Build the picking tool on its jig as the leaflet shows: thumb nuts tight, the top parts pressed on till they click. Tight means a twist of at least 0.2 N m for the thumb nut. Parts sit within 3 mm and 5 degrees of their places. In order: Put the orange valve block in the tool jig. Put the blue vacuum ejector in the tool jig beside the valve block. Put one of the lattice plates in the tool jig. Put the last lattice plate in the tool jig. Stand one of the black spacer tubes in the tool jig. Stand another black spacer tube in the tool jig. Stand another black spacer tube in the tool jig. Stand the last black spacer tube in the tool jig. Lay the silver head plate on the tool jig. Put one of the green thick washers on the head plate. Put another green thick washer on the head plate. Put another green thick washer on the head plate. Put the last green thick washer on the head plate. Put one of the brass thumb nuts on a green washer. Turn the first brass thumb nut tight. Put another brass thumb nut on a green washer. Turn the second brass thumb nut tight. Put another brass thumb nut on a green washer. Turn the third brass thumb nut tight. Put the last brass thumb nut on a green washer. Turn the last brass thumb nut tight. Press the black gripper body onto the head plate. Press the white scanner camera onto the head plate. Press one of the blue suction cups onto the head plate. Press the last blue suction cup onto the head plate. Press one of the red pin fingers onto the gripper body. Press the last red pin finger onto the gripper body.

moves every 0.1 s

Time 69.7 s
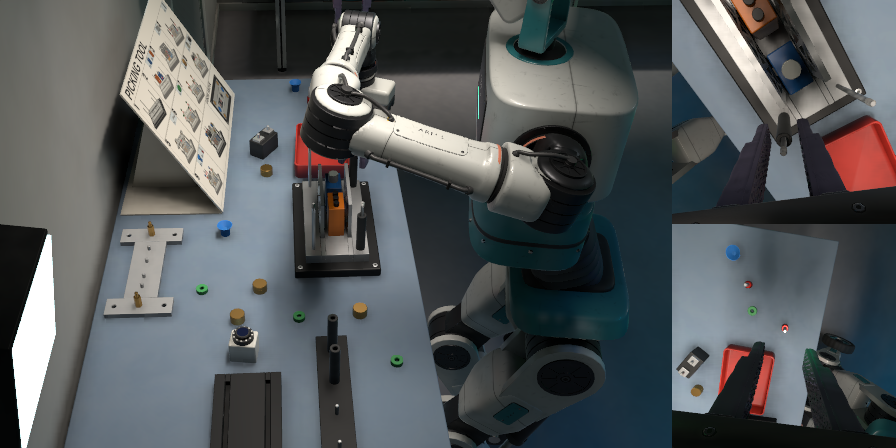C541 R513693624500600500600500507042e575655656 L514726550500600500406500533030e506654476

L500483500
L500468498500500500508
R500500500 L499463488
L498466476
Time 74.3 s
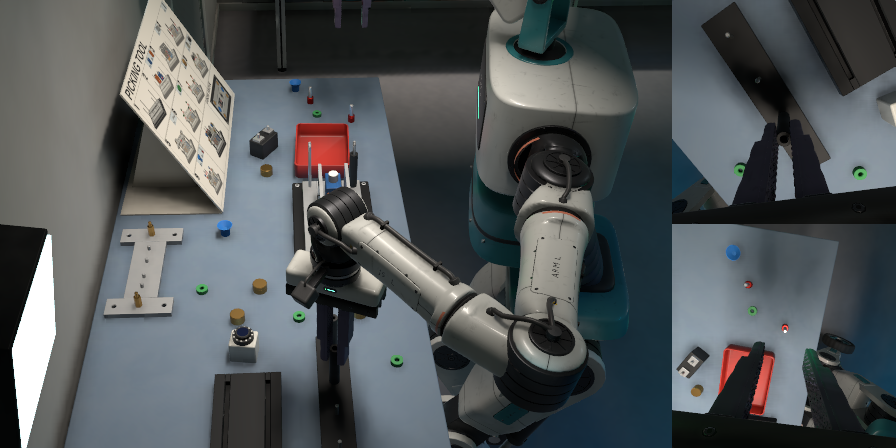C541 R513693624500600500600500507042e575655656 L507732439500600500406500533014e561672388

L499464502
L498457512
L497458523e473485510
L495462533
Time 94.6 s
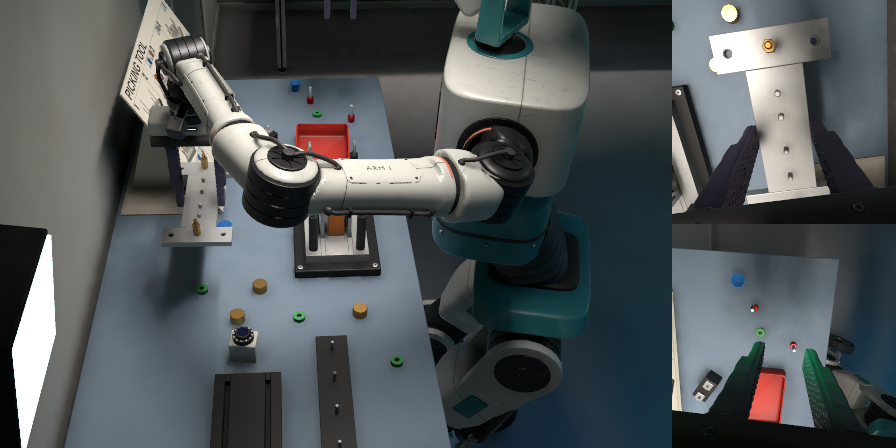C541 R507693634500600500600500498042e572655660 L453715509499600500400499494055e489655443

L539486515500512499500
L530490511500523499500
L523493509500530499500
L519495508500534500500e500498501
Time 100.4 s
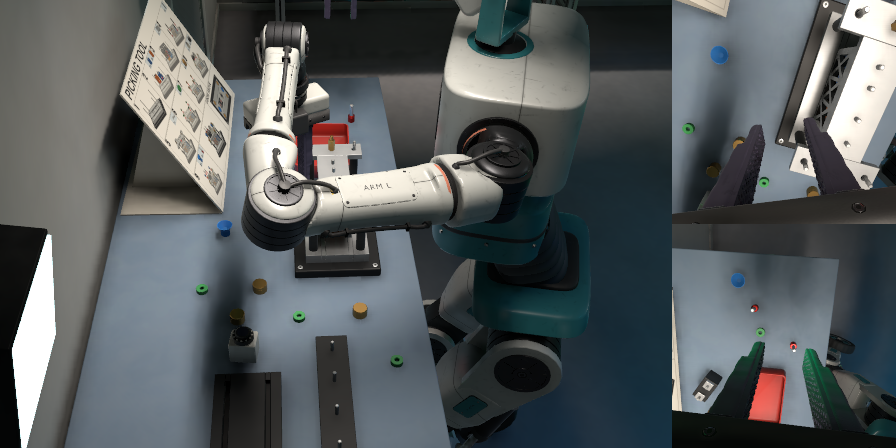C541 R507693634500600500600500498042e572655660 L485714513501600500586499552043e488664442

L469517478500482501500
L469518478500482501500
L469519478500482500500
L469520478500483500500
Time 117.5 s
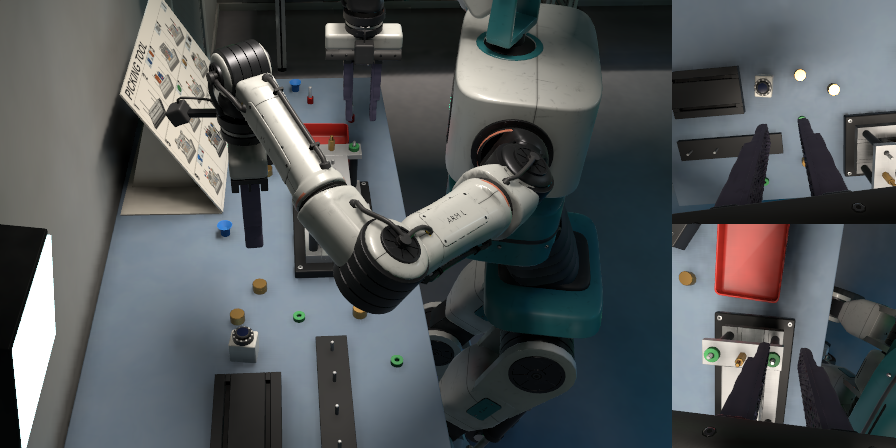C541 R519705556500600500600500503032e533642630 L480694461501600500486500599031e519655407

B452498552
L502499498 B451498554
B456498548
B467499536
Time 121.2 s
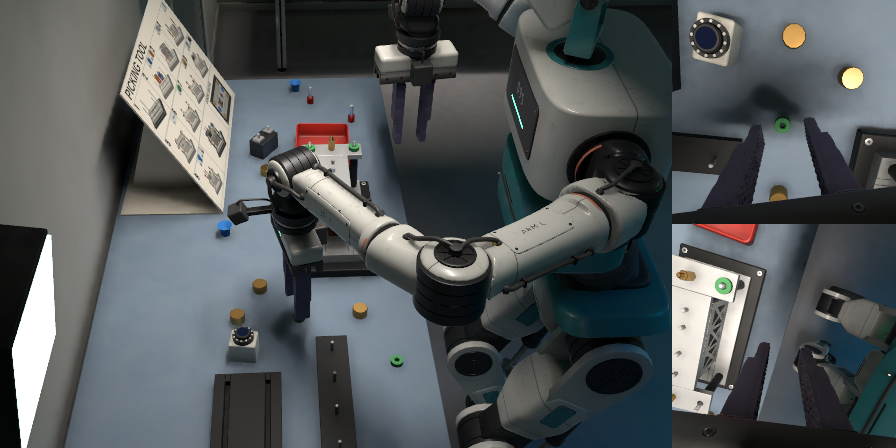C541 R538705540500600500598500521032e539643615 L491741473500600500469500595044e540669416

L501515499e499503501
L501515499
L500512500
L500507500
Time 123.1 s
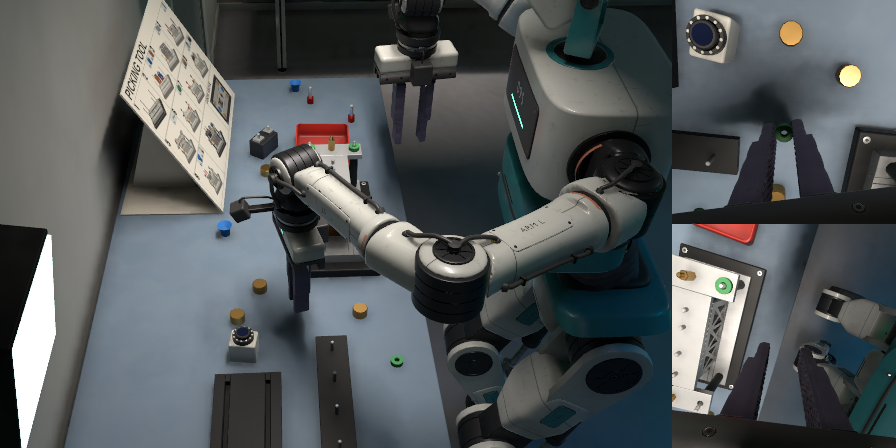C541 R538705540500600500598500521032e539642615 L492738475500600500468500595018e540669416

L503459521
L504460525e492479517
L504462528e493478518
L505463530
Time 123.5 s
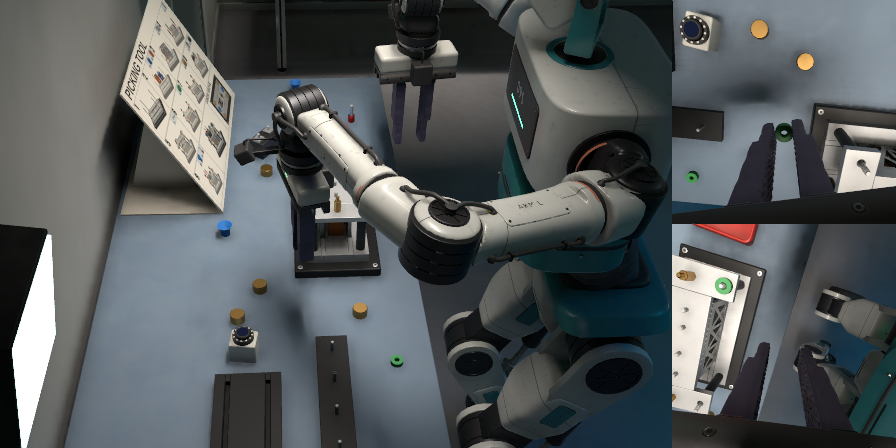C541 R538705540500600500598500521032e539642615 L494721486500600499469501595018e536660423

L505465532
L505468534
L506473535
L505486529
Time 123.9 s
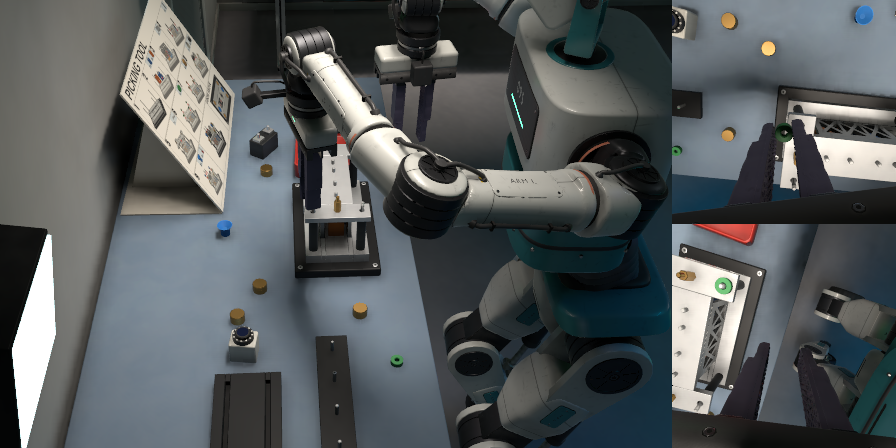C541 R538705540500600500598500521032e539642615 L496708501500600499469501595018e532653436

L503500521
L501504511e499498506
hold
L500500500501500500500
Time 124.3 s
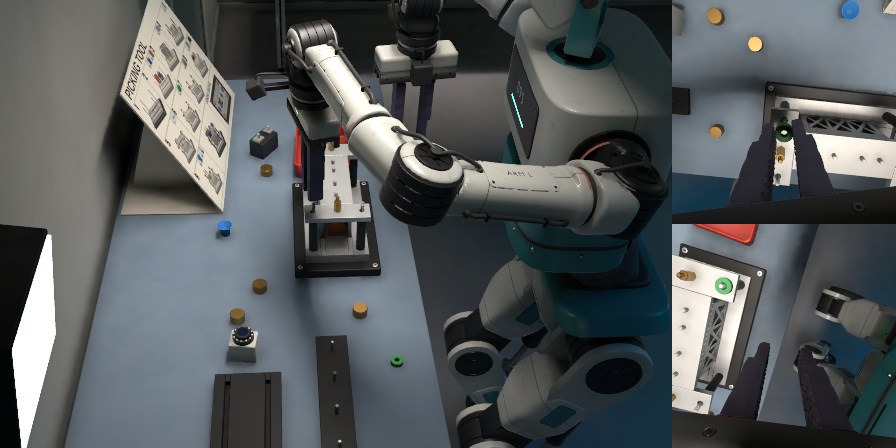C541 R538705540500600500598500521032e539642615 L497708505500600499468501595018e531652440

hold
L500501500
L500507500
L500513500
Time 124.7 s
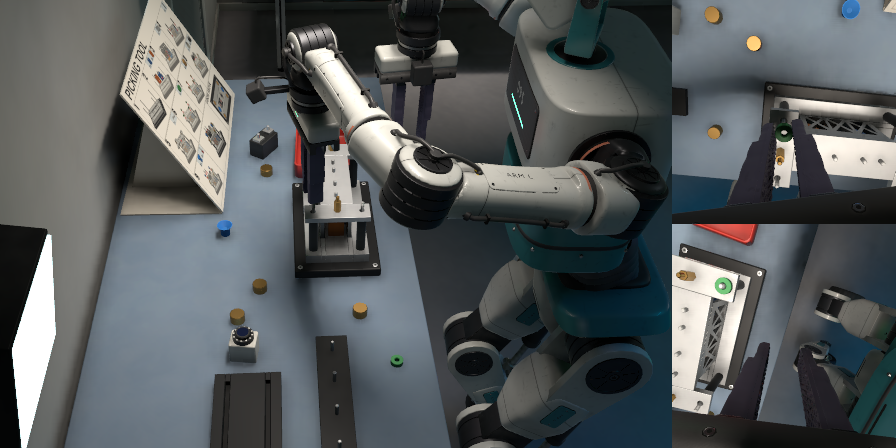C541 R538705540500600500598500521032e539642615 L497711506500600500469500595018e531652440

L500514500
L500513499
L500512500
L500511500
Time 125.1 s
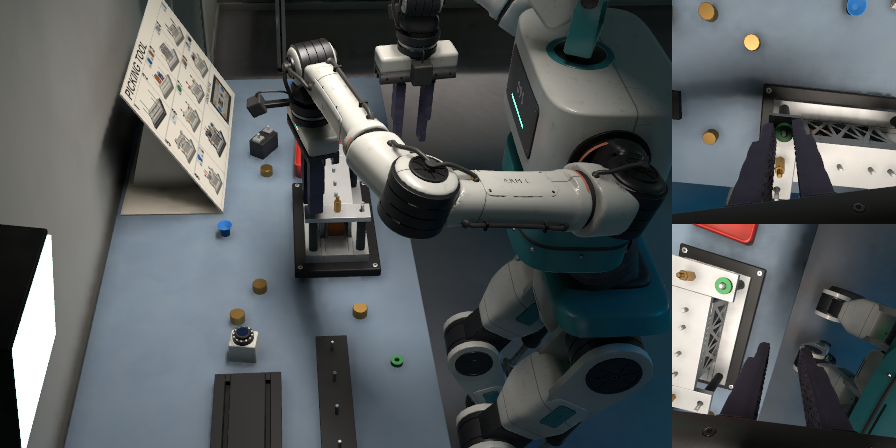C541 R538705540500600500598500521032e539642615 L497716505500600500468500595018e531656439

L500507500
hold
hold
L500501500500500500514
hold
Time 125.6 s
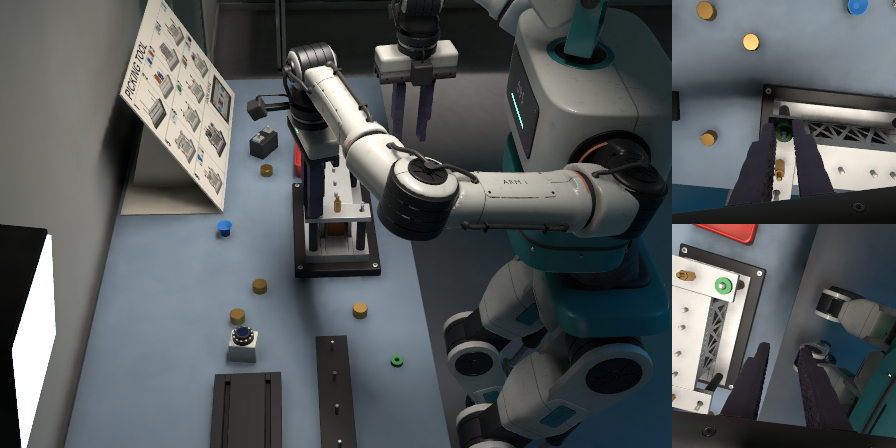C541 R538705540500600500598500521032e539642615 L497717505500600500468500595018e531656439

hold
hold
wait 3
L500500500
R497498509 L501492498
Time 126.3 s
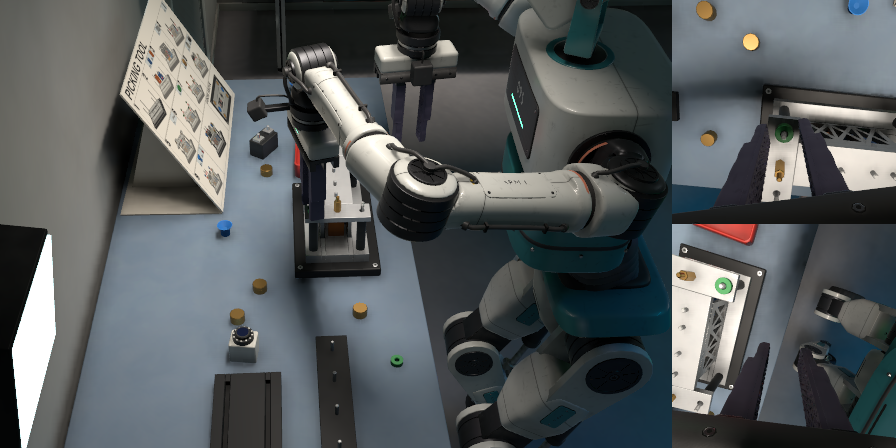C541 R538705540500600500598500521032e539642615 L497717505500600500468500595032e531656439

R492495525 L502476496
R488492538 L508472487500500500512
R485490545 L518483473e513490472
R484490548 L523497462
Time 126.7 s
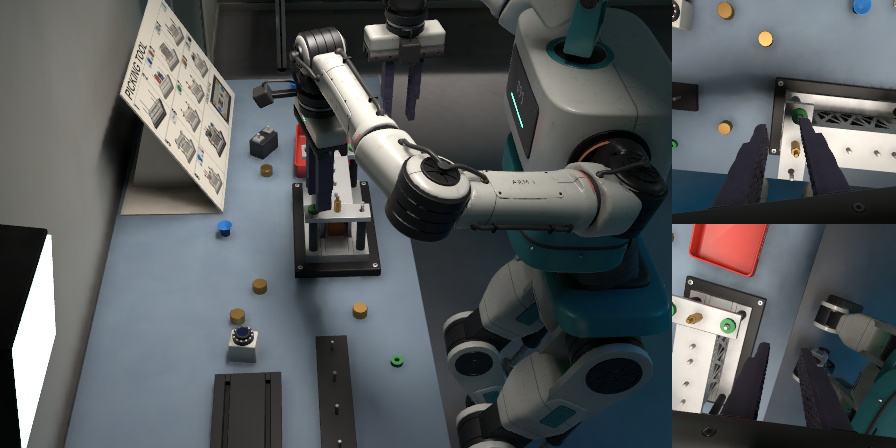C541 R534702553500600500598500521032e546646628 L500709501500600500469500595034e534652432

R484490549 L524509459
R483491550e527509528 L524517460
R483491550e526508524 L524522461
R483491549e523509520 L524524462
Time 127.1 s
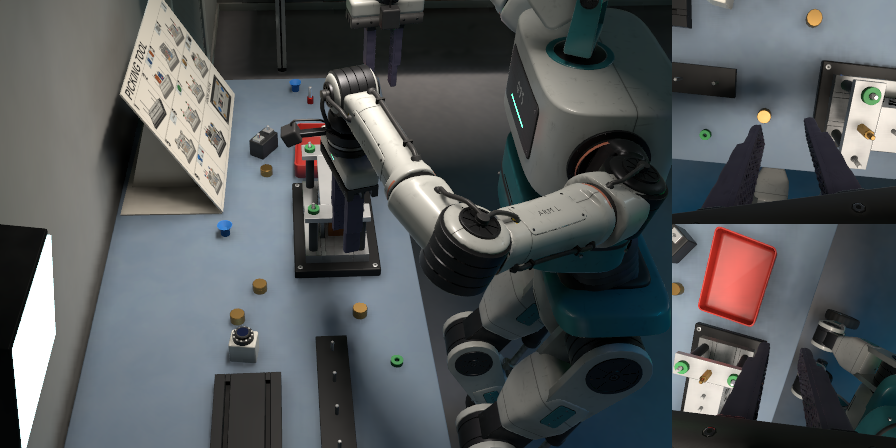C541 R526698574500600499598500521032e558652642 L510713483499600500468499595044e544657413

R483491549e521510517 L523526462
R483492550e519509514 L522527464
R483493550e517507511 L521528464
R484496545 L521528465
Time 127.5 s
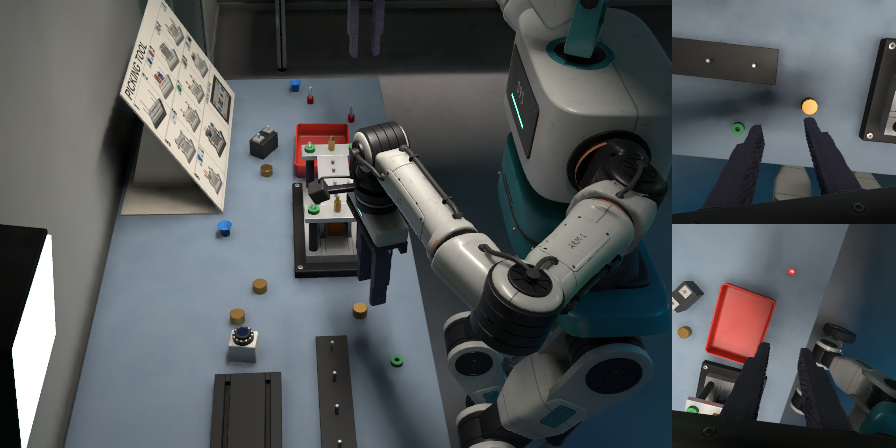C541 R518694599500600499598500521032e567656649 L521726465500600500468500595044e558664399

R487500537 L521530466
R492502524 L518529471
R496501510 L513524478
L508516486
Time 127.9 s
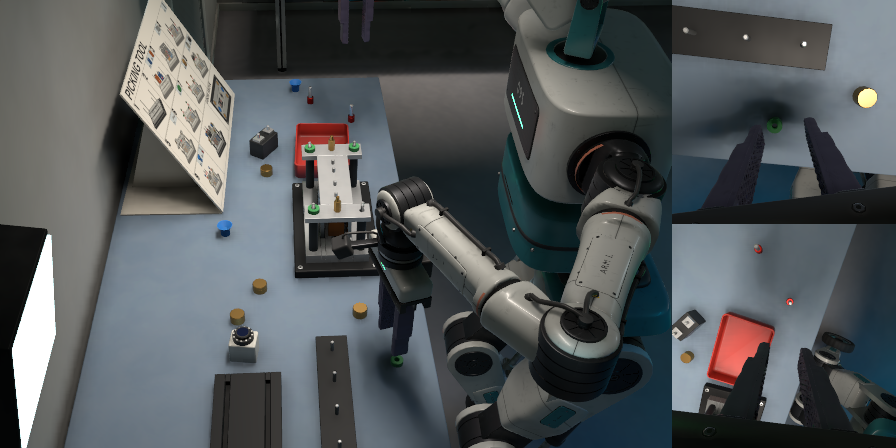C541 R515694610500600499598500521032e570658650 L529738453500600500468500595044e572670390

L504507494
R500500500
hold
hold
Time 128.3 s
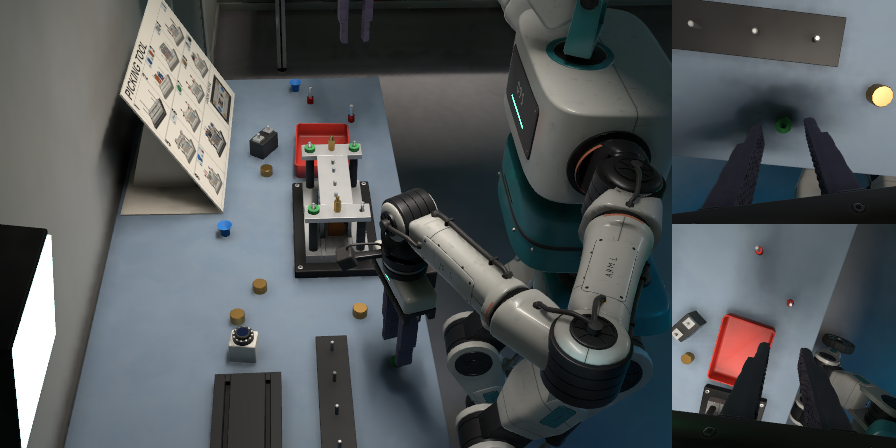C541 R514694610500600500598500521032e570658650 L530741450500600500468500595044e574671389

L500508500
L501515500
L501516500
L501513500
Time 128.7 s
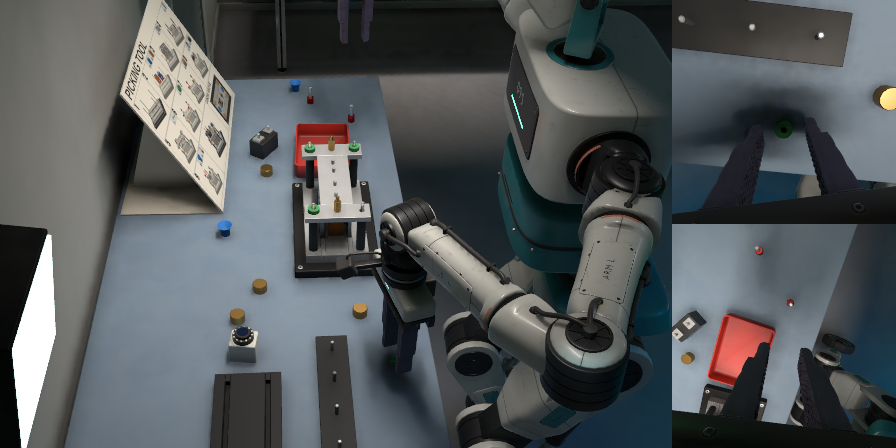C541 R514694610500600500598500521032e570658650 L531746450500600500468500595044e574672389

L500507500e500499499
Le500498499
hold
L500500500500500500460
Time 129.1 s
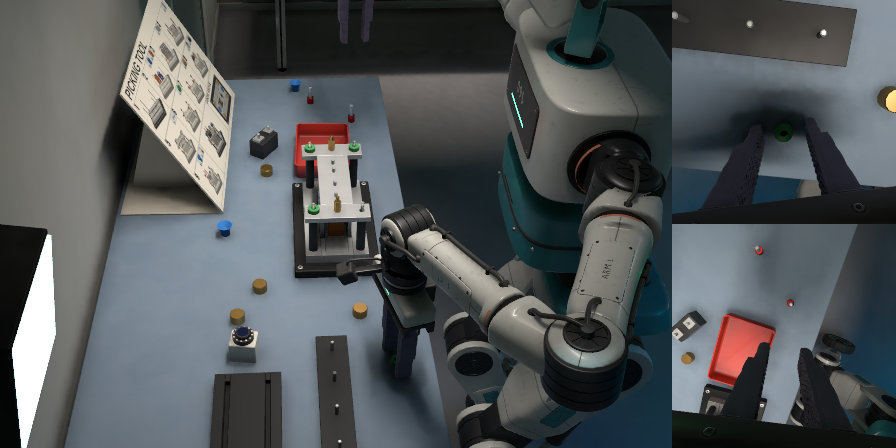C541 R514694610500600500598500521032e570658650 L531747450500600500468500595044e573672389

L500499500500500500460
L500499500500500500460
L500500500
hold
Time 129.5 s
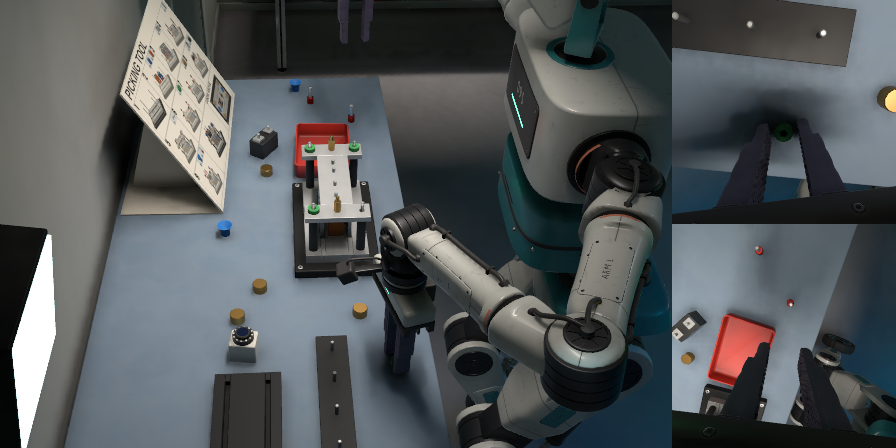C541 R514694610500600500598500521032e570658650 L531747450500600500468500595019e573672389

L500500500500500500470
hold
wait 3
L498484505
L497469512
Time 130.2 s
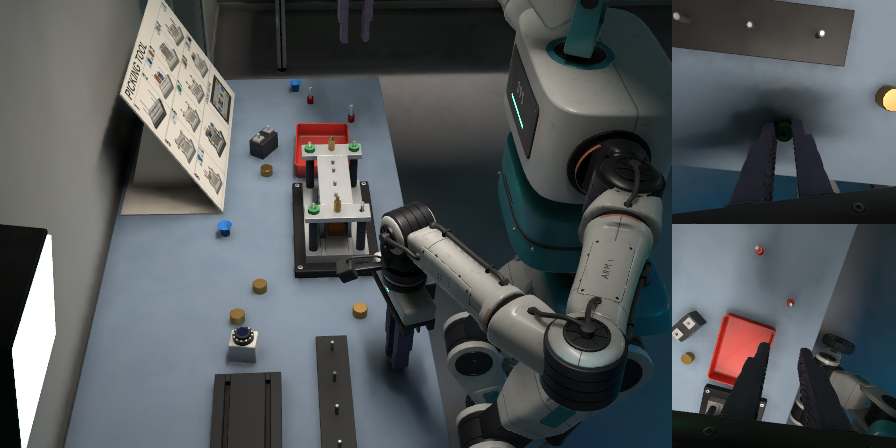C541 R514694610500600500598500521032e570658650 L531746451500600500468500595017e573672389

L495464523
L493466533e466483520
L491468539e462480525
L490470541500500500500
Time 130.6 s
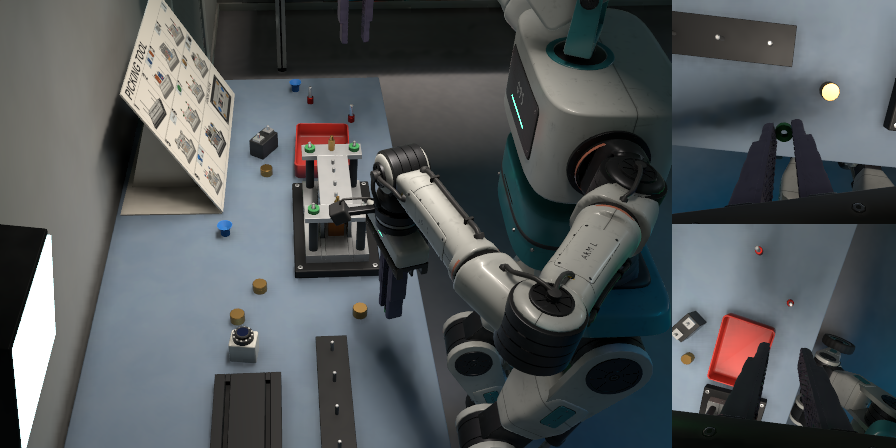C541 R514694610500600500598500521032e570658650 L528731462500600500468500595017e560665397

L490473542
L490475543
L490475544
L490477545e474481539
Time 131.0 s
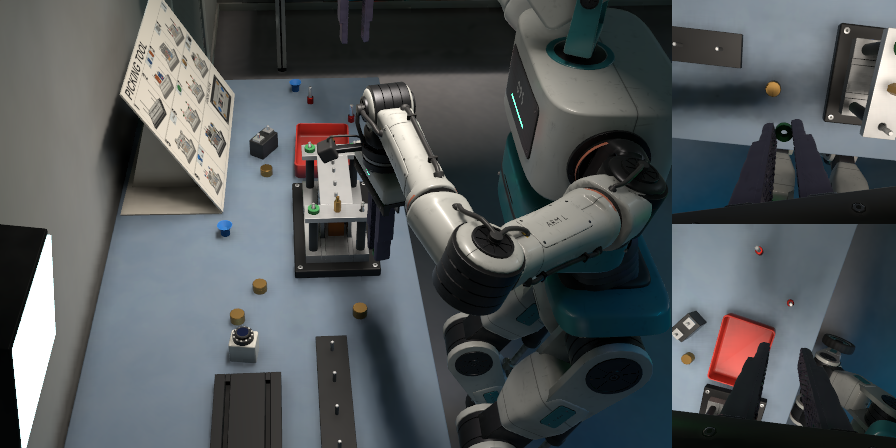C541 R514694610500600500598500521032e570658650 L523717484500600499468501595017e544657413

L489479545
L489481544
L491487538
L493494529
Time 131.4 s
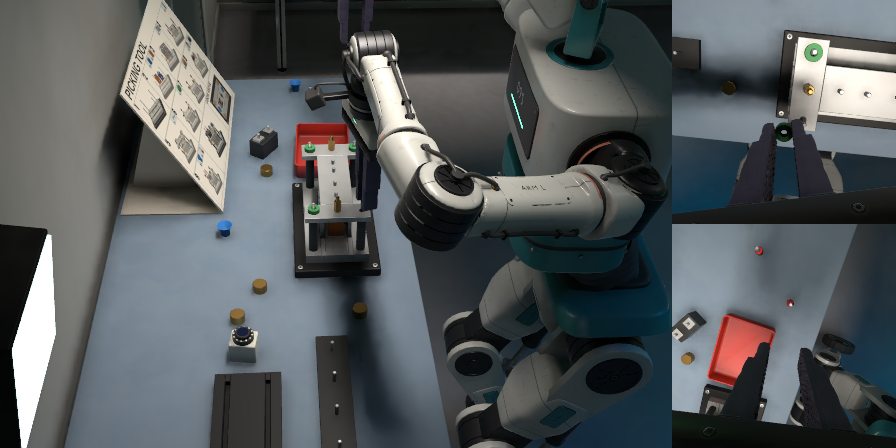C541 R514694610500600500598500521032e570658650 L518709503501600499468501595017e535651431

L496498515
L499499504
L500500500
hold
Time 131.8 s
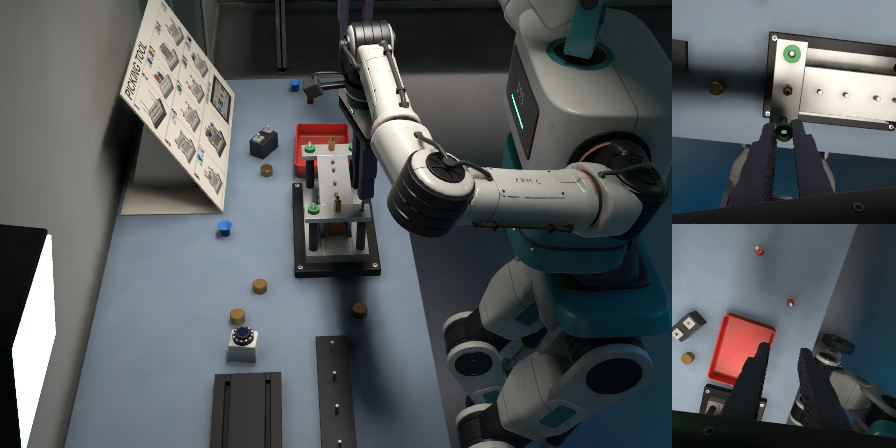C541 R514694610500600500598500521032e570658650 L517708507500600500468500595017e534651434

hold
hold
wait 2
L500501500
hold
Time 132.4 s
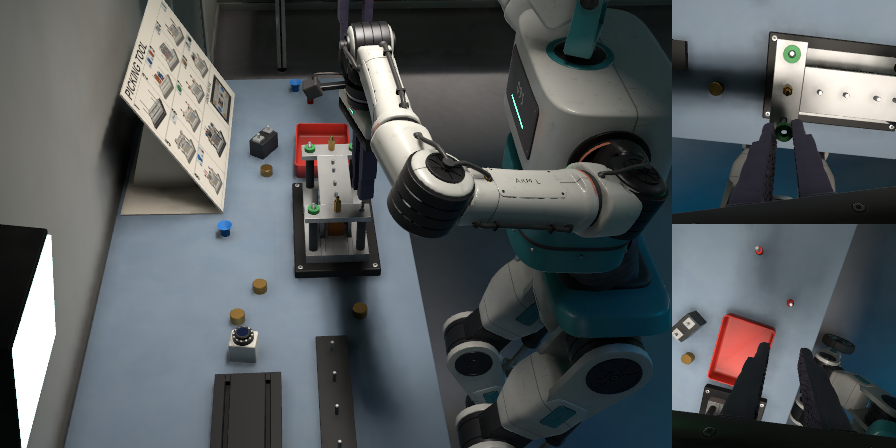C541 R514694610500600500598500521032e570658650 L517709507500600500468500595017e534651434

hold
hold
L500507500
L501513499
L500514499e500502498
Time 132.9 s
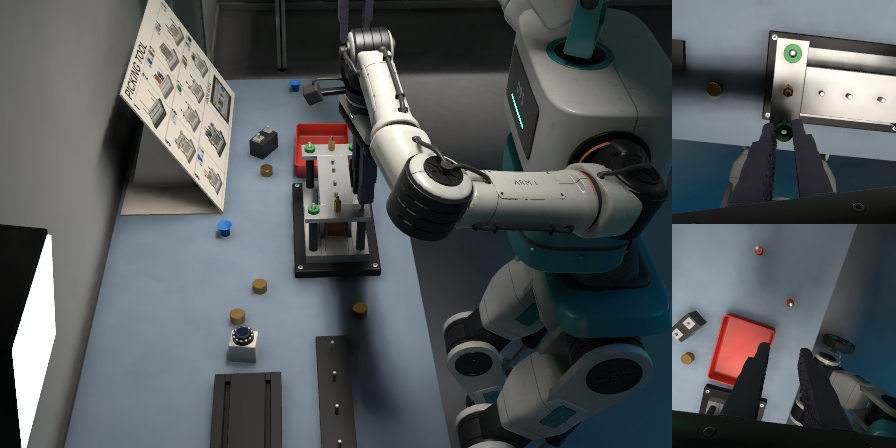C541 R514694610500600500598500521032e570658650 L518712507500600500468500595017e533652434

L500512500e500501499
L500511500e499505499
L500511500
L500507500
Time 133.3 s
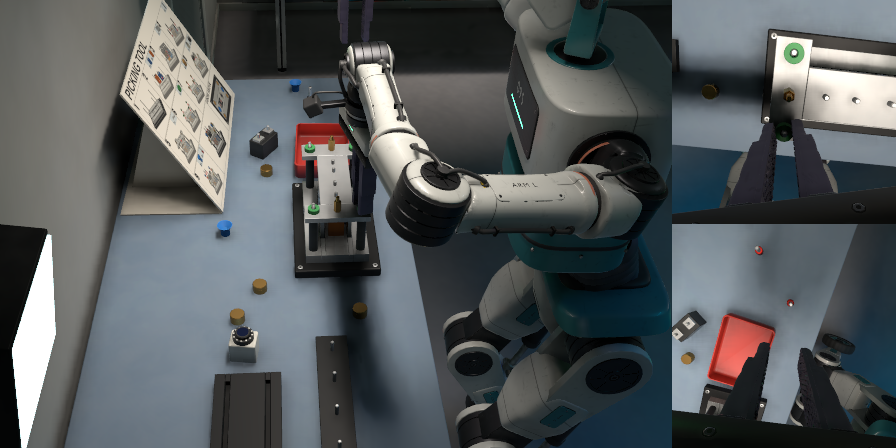C541 R514694610500600500598500521032e570658650 L517717507500600500468500595017e533654433

hold
hold
hold
L500500500
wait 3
L500500500500500500514
hold
hold
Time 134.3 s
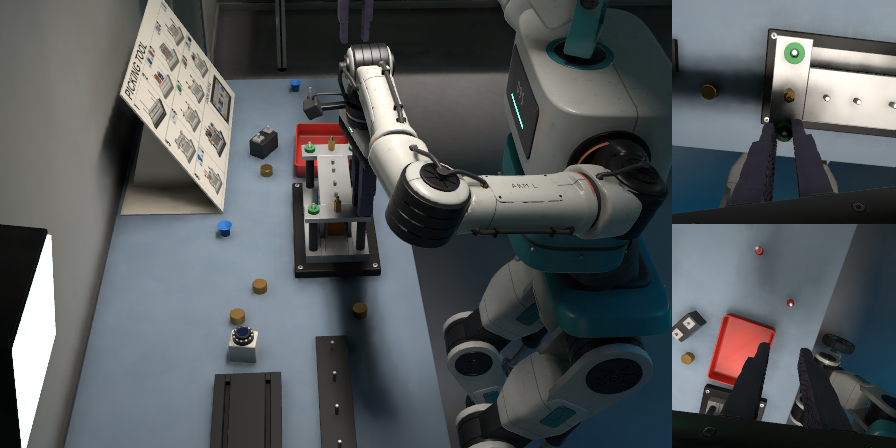C541 R514694610500600500598500521032e570658650 L517717507500600500468500595019e533654433

hold
hold
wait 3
L500494500500499500500
L500481499500496500500
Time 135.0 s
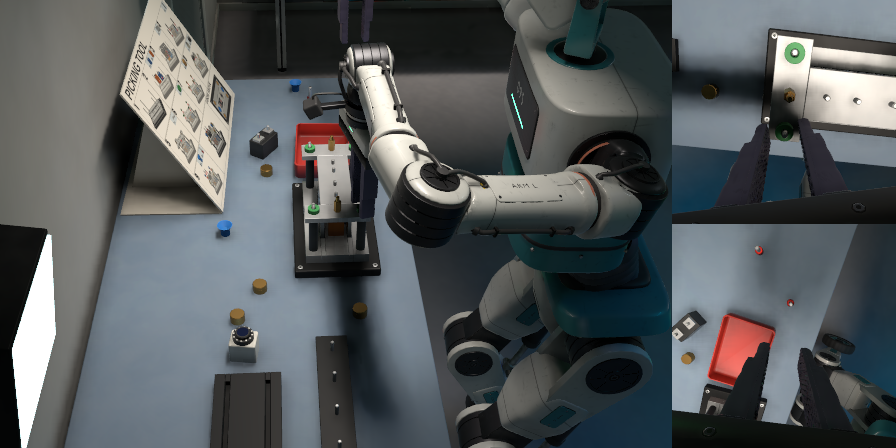C541 R514694610500600500598500521032e570658650 L517716507500600500468500595031e533654433

L500474492500493500516
L499481477500490500500
L498496465500488500500
L499515462500487500500e516508465
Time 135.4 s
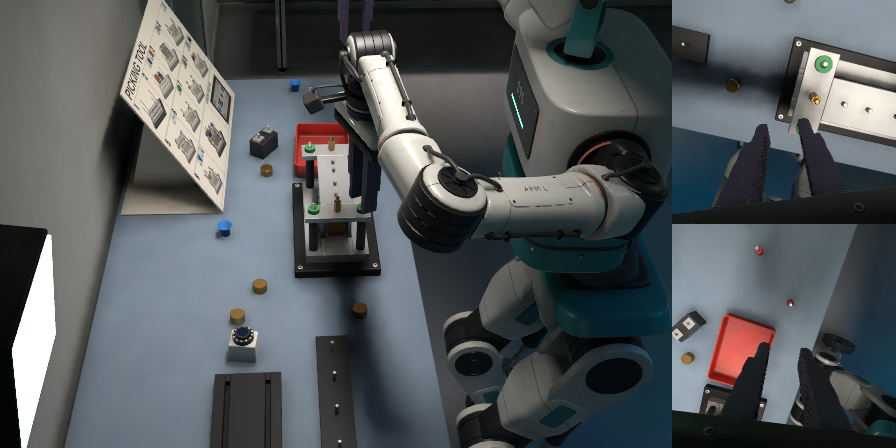C541 R514694610500600500598500521032e570658650 L517709498500600500454500589040e537651426

L499529464500487500500e516513467
L499535467500487500500
L499538470499486500500
L499540474499486500500
